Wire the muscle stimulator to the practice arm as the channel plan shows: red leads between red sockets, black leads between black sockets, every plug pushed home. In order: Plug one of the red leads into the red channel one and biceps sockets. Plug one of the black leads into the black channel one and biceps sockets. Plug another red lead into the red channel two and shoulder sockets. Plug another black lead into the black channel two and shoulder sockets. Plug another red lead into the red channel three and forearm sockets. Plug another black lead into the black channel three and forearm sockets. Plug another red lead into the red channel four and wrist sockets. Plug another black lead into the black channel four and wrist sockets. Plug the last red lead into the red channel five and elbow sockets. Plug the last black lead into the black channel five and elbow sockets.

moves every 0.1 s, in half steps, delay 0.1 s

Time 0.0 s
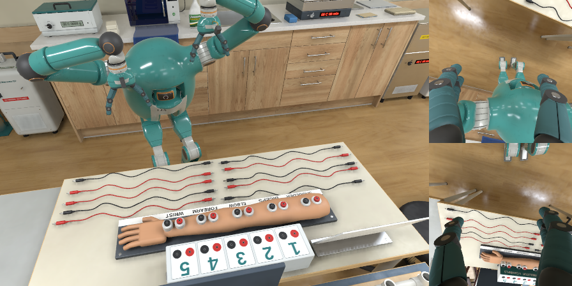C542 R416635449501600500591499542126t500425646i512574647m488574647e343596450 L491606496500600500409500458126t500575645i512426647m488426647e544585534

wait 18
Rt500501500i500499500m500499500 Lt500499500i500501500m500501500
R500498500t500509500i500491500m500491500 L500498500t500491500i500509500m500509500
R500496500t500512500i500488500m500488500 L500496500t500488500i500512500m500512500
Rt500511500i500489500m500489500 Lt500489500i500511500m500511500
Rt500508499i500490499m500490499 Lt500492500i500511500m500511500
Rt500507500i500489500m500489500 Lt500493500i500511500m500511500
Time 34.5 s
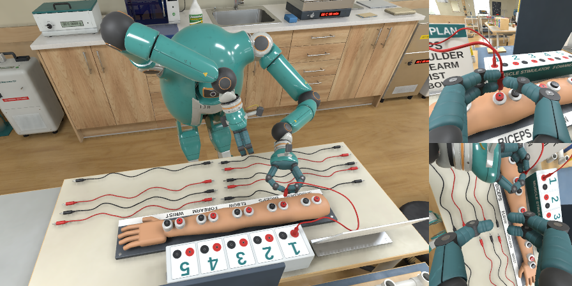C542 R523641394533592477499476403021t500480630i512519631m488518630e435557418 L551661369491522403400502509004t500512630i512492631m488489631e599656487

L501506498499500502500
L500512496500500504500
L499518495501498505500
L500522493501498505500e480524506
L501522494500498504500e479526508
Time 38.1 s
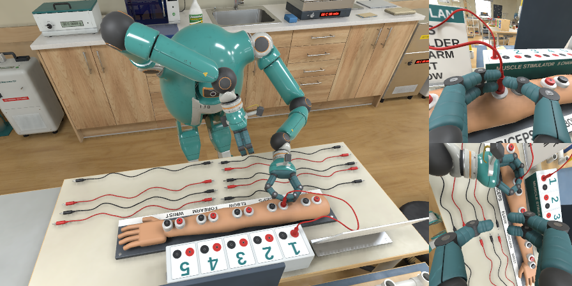C542 R523641394533592477499476403021t500480630i512519631m488518630e435557418 L551670367491519402400498509004t500512630i512493631m488489631e592665490

hold
R496512510500500504500 L500498500i500518487
R491524523500498512500 Lt500482487i500513490m500516490
R483544539500498519500 Lt500495495i500501496m500504496
R478560555499498525500 Lt500505499i500491499m500494499
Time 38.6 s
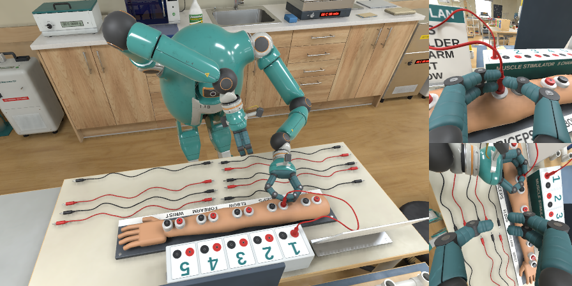C542 R522643397529593477500476403021t500480630i512519631m488518630e437557418 L551670367491519402400498508004t500512630i512493631m488489631e592665490

R474574569498496529500e567494513 L500500504t500508499i500489500m500492499
R471580574498496534500 L503498511t500510500i500488501m500491500
R470584576498496534500 L505492522t500506501i500494501m500495501
R471584574498496534500 L503478530t500501500i500498500m500498500
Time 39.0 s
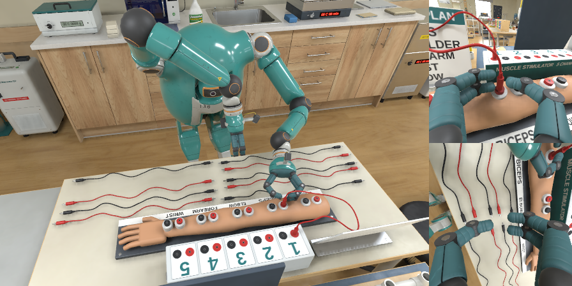C542 R516658410510597476508476403021t500480630i512519631m488518630e450556421 L551669368491519402400498509018t500518629i512483630m488483630e592665491

R472578569499498532500e593528520 L504452533
R474570562498498529500 L510428534502502497500
R481552547499498521500 L519416538508506491500e570422501
R488532530499498513500 L533416541514510485500e585390503
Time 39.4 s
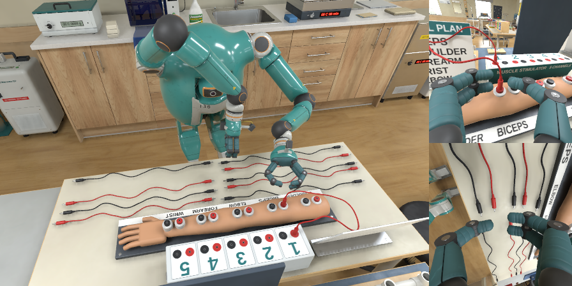C542 R509675425487596475515477404021t500480630i512519631m488518630e470562425 L552659374491519402400499509022t500520629i512481631m488481631e598661493

R496514514 L549428551521516478500
R500504504 L560442560527520472500
L568460565530524467500
L570476566532526463500
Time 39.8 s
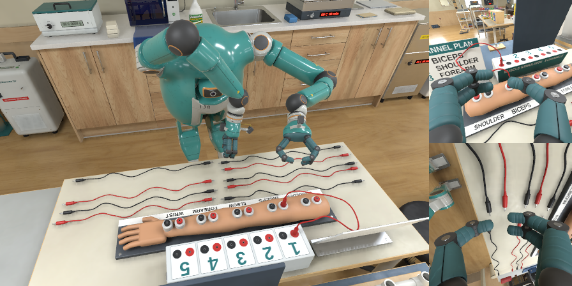C542 R507679429482595474518477404021t500480630i512519631m488518630e475565426 L562644386486535407403513520021t500520629i512481631m488481631e617634498

L572488567532524463500
L572494567534524464500
L572496567534526464500
L572496567535526463500
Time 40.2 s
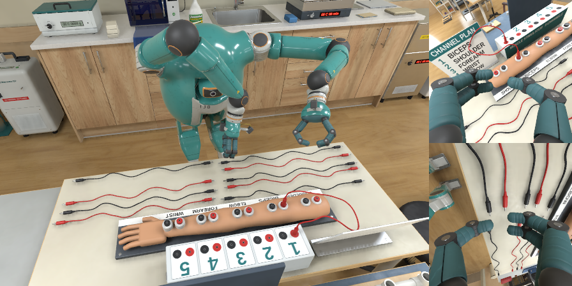C542 R507679429482595474518477404021t500480630i512519631m488518630e475565426 L577641401484559421414531541021t500519629i512481631m488481631e624607512

L569500568535526463500
L567502567532526463500
L567514567531524465500
L566530564530522467500
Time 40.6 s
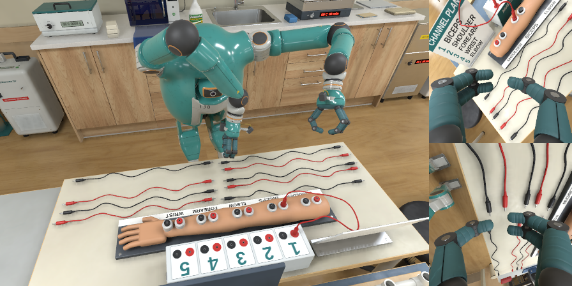C542 R507679429482595474518477404021t500480630i512519631m488518630e475565426 L592642416490580440433539564021t500519629i512481631m488481631e624596521

L565550563528520470500
L563564562525518471500
L563574562524518472500
L560576560523518474500
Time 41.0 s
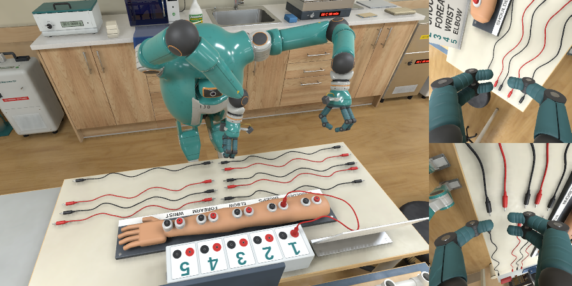C542 R507679429482595474518477404021t500480630i512519631m488518630e475565426 L606651430502591459453537580021t500519629i512481631m488481631e624594526

L561578561523516474500
L560576560521516473500
L557572556520516475500
L551564550519514476500
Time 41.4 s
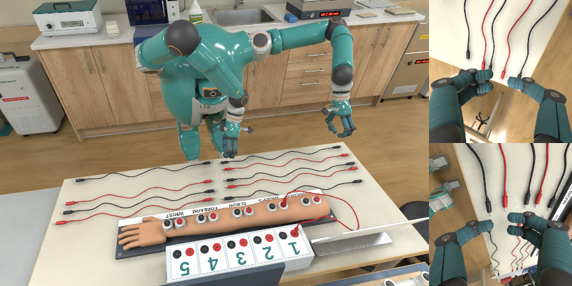C542 R507679429482595474518477404021t500480630i512519631m488518630e475565426 L620668443515595473471530591021t500519629i512481631m488481631e624595531

L536546536515510483500
L521530522509508489500
L512514512
hold
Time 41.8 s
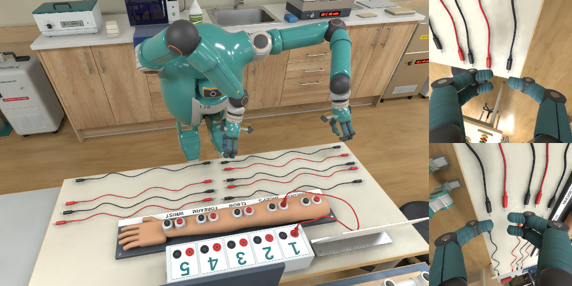C542 R507679429482595474518477404021t500480630i512519631m488518630e475565426 L628679452526595482482523596021t500519629i512481631m488481631e624597532

L500500500
hold
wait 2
R501512503502500501500 L498512499
R502528508 L497526501e501504491
